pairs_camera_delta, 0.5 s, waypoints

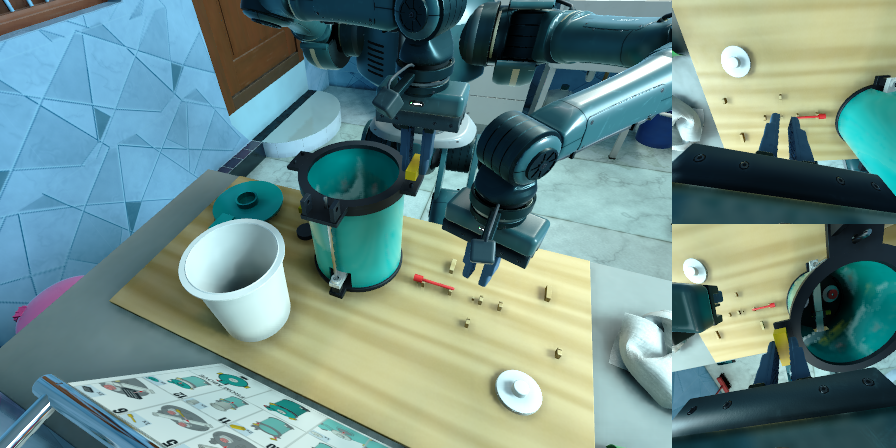R 120 -92 531, 8 71 70, -90 -25 35, 15. L 205 70 508, 9 71 70, -73 -43 53, 14. Base. Camera 583, -9 -71 -70

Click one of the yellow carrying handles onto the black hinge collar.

R: position x=+0 y=+6 z=+7 rotation rx=-0.2 ry=-0.3 rz=-0.4 grip=-15 | L: position x=+0 y=+0 z=+0 | base forward=+0 left=+0 turn_left=+0.0
